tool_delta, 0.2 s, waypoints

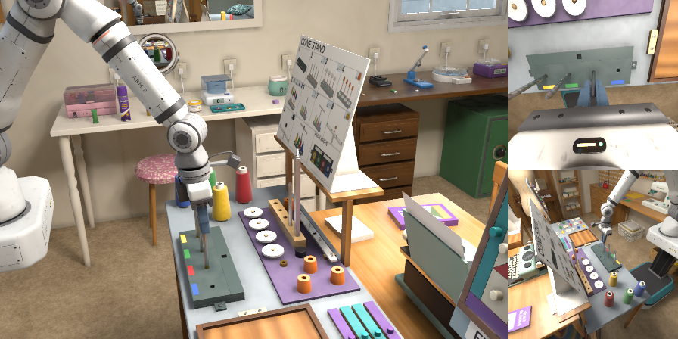R -129 538 959, 8 100 2, 25 0 -97, 9. Camera 671, -1 39 92, 100 3 0

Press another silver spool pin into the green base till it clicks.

R499500512500500500491
